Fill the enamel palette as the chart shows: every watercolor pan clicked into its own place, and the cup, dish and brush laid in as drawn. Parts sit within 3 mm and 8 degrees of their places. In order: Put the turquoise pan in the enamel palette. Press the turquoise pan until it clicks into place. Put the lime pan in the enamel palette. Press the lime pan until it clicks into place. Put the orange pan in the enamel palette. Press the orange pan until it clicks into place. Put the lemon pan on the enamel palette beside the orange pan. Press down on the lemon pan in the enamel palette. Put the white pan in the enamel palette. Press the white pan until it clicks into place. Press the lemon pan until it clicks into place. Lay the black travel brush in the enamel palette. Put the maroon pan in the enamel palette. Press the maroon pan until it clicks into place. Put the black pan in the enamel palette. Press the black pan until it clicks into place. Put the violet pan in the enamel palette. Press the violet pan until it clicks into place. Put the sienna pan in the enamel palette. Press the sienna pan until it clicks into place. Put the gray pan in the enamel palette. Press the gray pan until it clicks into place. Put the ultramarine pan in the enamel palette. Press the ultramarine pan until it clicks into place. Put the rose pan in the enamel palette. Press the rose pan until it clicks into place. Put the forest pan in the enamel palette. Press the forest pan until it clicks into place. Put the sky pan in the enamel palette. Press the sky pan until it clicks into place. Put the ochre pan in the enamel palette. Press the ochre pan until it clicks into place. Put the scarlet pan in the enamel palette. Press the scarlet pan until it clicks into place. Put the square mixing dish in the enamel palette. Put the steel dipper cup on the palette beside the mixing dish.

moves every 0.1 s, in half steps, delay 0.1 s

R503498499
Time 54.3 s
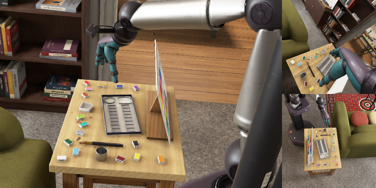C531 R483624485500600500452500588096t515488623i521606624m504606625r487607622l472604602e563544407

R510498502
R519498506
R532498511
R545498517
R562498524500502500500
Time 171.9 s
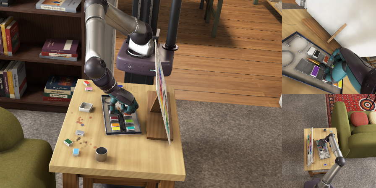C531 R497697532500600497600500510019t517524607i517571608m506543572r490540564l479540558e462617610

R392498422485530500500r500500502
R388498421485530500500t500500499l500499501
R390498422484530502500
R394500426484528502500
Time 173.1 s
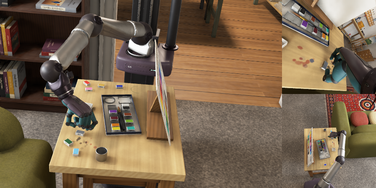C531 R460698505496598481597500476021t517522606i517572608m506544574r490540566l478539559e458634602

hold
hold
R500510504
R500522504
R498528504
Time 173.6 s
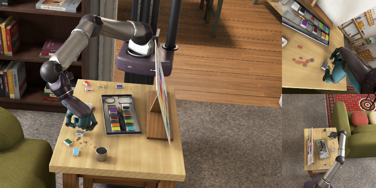C531 R460698505495598480597500476021t517522606i517572608m506544574r490540566l478539559e458635602

R499526502t501505500i501495500
R501518503
R501510503t500504500i501495500
R501502503t500502500i501495500
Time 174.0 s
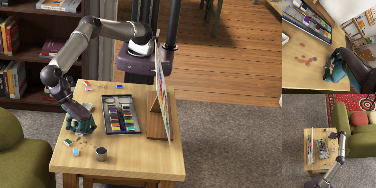C531 R460703505496598481597500476016t518525607i517569608m506544574r490540566l478539559e458636602

Rt499498499i500498499
Rt500501499i500496498m500500498r500500498l501500499
Rt500505498i500494497m500500497r500500497l501500497
R502492501t501507498m500500497
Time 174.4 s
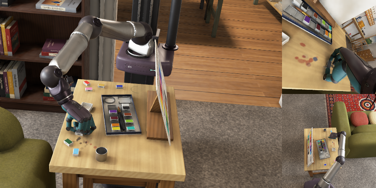C531 R460703505495598481597500476016t517524606i517566607m506544574r490540566l479539559e457636602

R503482503t501508498i501492498m500500497r500500497l501500497
R513470510500498500500m500500497r500500497l501500497
R525462523500494500500i501491497m500500497
R546462541500488500500m500500497r500500497l500500498
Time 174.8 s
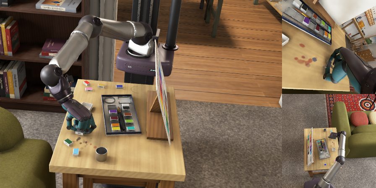C531 R460701505496598481597500476014t518526607i517566608m506544570r490540562l480539556e458635602

R564466559500482500500
R585476577500476500500m500500497r500501497l500501498
R601486590500472500500
R611494598500470500500m500500497
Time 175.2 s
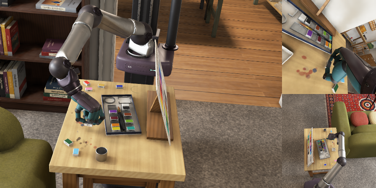C531 R469696513497598480599500484014t518526607i517566608m506544567r491540559l479539553e457625609

R612498601500470500500m500501498r499501498l500501499
R612500601500470500500
R605500596500470500500
R593500584501474498500m500501499r500502499l500501499
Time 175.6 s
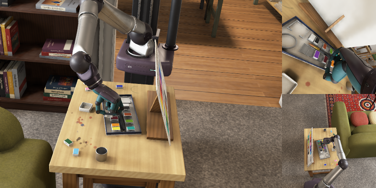C531 R489695530500598479600500503015t518526607i517566608m506545564r490542556l479541551e457612620

R576500568501478498500
R551502549
R533506531500490500500
R516506518
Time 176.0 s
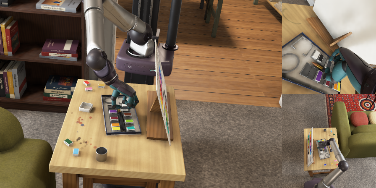C531 R501696540503598480599500514015t518526607i517566608m506545563r490543556l478542551e458609623

R508506508
hold
R501502503
hold
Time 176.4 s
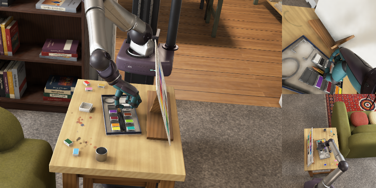C531 R502697542503598480599500516015t518526607i517566608m506545563r490543556l478542551e458609623

hold
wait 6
R501508503500498500500
R501516503t499506497i501494497
R499520502t500502499i501498499
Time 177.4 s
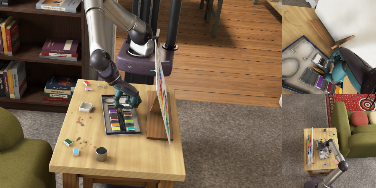C531 R502697542503598480599500516015t518526607i517566608m506545563r490543556l478542551e458609623

R499516502500498500500t500499500i500501500
Rt500496501i500503500
Rt500495501i499504500
R502492501t499498500i499504500m500499502r500499502l500499501
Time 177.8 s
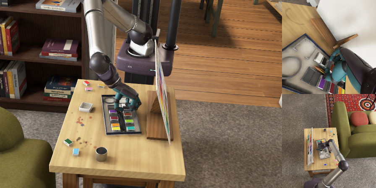C531 R502700542503598480599500517017t518525607i517567608m506545563r490543556l478542551e458611622

R502484501t500506499i501494500m500498512r500497510l501497509
R500484500i501494500
R497492501i501494499
R496500500i500496499
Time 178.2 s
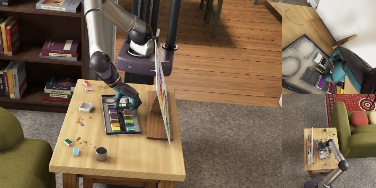C531 R502699542503598480599500517013t517526607i518565608m506543572r490540564l479539558e458610622

R497506501
R499514502t500501500
R501520503t500503499
R501524503t500503500
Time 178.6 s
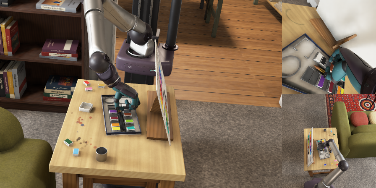C531 R502700542503598480599500517008t518529607i518562607m506543574r490540566l479539560e457611621

R499530502t500502499i500497500m500500499l500501499
Rt501504499i501495499m500500497r500500497l500500498
Rt501506498i501493499l501500497
R497526501m500500497r500500497l501500497
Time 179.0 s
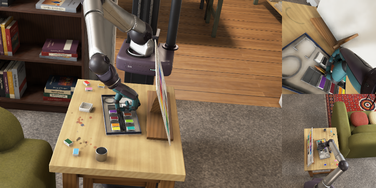C531 R502701542504598480599500517005t517532604i518560605m506543573r490540565l479539559e457611621

R495524502m500500497r500500497
Rm500500497r500500497l500500497
hold
R490518502t500501502m500500498r500500498l500500498
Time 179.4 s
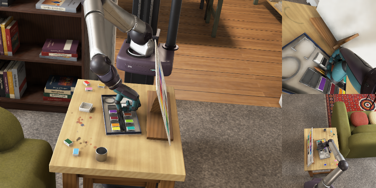C531 R503701542504598480599500517000t518536602i519557603m507543569r490540561l479539555e457612620

R490500502t500499503i499499503m500500499r500501500l500500501
R490480504t500495504i499503504m500500502r500500502
R489472515t500493504i499506504m500499504r500500506l500500504
R490472530502500501500t500491502i499509503
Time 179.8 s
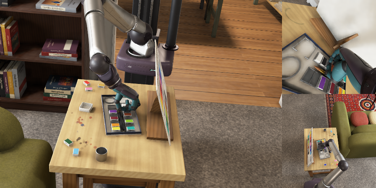C531 R502700542503598481599500517002t518534605i518559606m507543569r490540561l479539555e458611621

R491478557506502500500t499489501i498512501m500499503l500500503
R485488583508502501500t499490501m500501503
R480496606512504503500l500500502
R476498624514504502500t500498500
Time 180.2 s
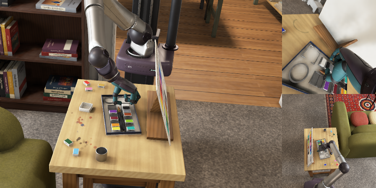C531 R500697551503599483599500516020t517522607i517571608m507543573r490540565l479539559e457607627

R476498635516504502500t500500499
R475500639516504502500
R475500637516504502500
R477500629514504502500
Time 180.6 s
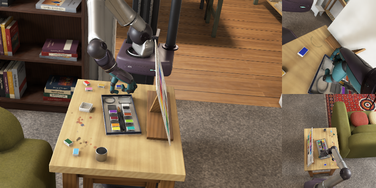C531 R496697572501600491599500514021t517522607i517572608m507543574r490540566l479539560e458599641

R479500613513502501500
R483502593511502500500
R490504565
R494508541506500500500
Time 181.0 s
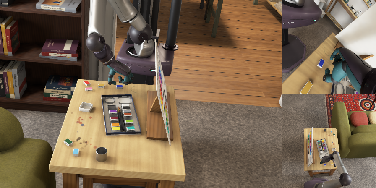C531 R493697591500600498599500512021t517522606i517572608m507543574r490540566l479539560e463592655

R497508523
R498508510
hold
hold
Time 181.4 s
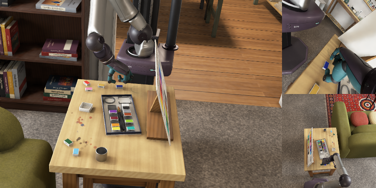C531 R492698594500600499599500513021t517522606i517572608m507543574r490540566l479539560e463592656

hold
R501500503
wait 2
R500510500
R502520501
R502526501
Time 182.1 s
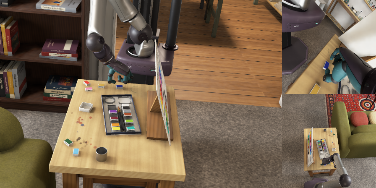C531 R492699594500600500599500512021t517522606i517572608m507543574r490540566l479539560e462592655

R502526501t500505500i500495500
R500518500
R499510502i501495500
Ri501495500
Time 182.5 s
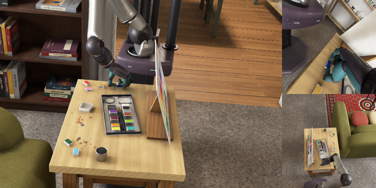C531 R492703594500600500599500513016t517525607i517569608m507543574r490540566l479539560e460595653

R499500502t500498499i500498499
Rt500501499i500496498m500500498r500500499l500500498
Rt501505498i501494497m500500497r500500497l501500497
R502492501t501507498m500500497
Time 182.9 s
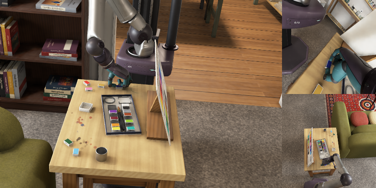C531 R492703594500600500599500513015t517524606i517566607m507543574r490540565l478539559e460595653

R503482499t500508498i501492498m500500497r500500497l501501497
R499472487m500500497r500500497
R497464466t500508497i501491497m500500497l500500498
R495464435m500500497r500500497l500500498
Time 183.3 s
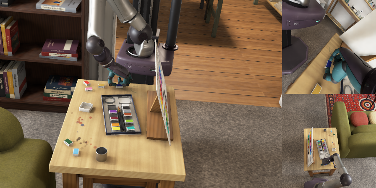C531 R492701593500600500599500513014t517526607i517566608m507544570r491540562l479540556e461594654

R492468406500498500500
R489480376m500500497r499501497l500501498
R486488356500496500500
R488496346m500500497l500501498
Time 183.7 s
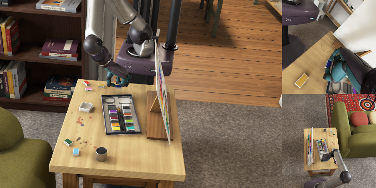C531 R490696577500600500599500513014t517526607i517566608m507544566r490541558l479540553e458599642

R490498348500496500500
R490500368m500501498r500501499l500501499
R493500393499498502500
R494504426
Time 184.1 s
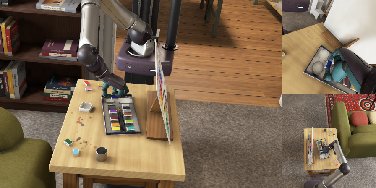C531 R489695556501600500599499515014t517526607i517566608m507544563r490541557l478541552e456607628

R498506454m500501500r500501499
R498508478
R499506491
hold
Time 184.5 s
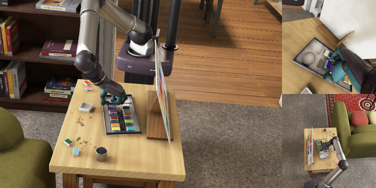C531 R488696546500600500599500516015t517526607i517566608m507545563r490542556l478542551e457613620

hold
hold
hold
R502508501500498500500
R502516501t500506498i501493497r500501500
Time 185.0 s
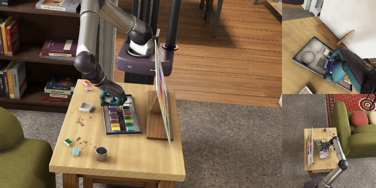C531 R488697545500600500599500515015t517526607i517566608m507545563r490542556l478542551e457613619

R502520501500496500500t500502499i500498499r500501500
R501516503t500499500i500501500r500499500
Rt500496500i500503500r500499500
Ri500504500
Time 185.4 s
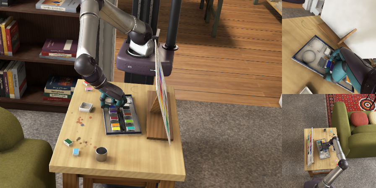C531 R488700545500600500599500517015t517526607i517567608m507545563r490543556l478542551e457614618

R499492502i500504500m500499502r500500501l500499501
R499484502t500506499i500494499m500498511r500498510l501497508
Rt500506499i500494499
R497492501t500506500
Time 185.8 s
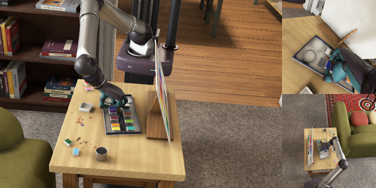C531 R488699545500600500598500517019t517523607i517570608m507544566r490541559l478540553e457614618

R498500499i500496500
R498506499
R500512500t500501500i500497500
R499520502t500503500
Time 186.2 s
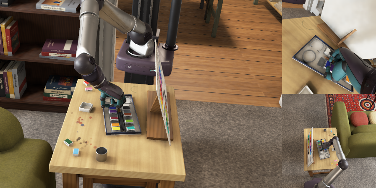C531 R487699545500600500598500517009t517529607i518563608m507543574r490540566l479539559e457614618

R501524503
R501528503t501501499i501497499r500500499
R499530502t501503498i501494498m500500497r500500497l500501498
R499526502t501506498i501493498l501500497
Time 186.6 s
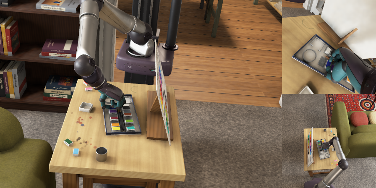C531 R487700545500600500598500517006t517531606i518561606m507543574r490540566l479539559e457615617

Rm500500497r500500497l501500497
Rm500500497r500500497l501501497
Ri500496501m500500497r500500497l500500498
Rt501502501m500500497r500500497l500500498
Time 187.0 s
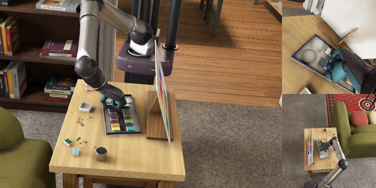C531 R488701545500600500598500517000t517535602i519558603m507543570r490540562l479539556e457616617

R492516503l500500498
R492498503t501499502i500499503m499500500r500501500l500501500
R491478505t500495503i499503504m500500504r500501504l500500502
R483470515t500493503i499506504m500500505r500500504l500499505
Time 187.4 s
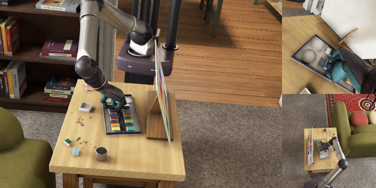C531 R488701545500600500598500517000t518537603i519558604m506543567r490540560l479540554e457616617

R475470529t499492502i498509502m500501504r500499503l500499504
R462478556t499489503i498512501m500500502r500500502l500500504
R444488578t499490502m500500502r500500502l500500502
R425496601t499494501m500500502
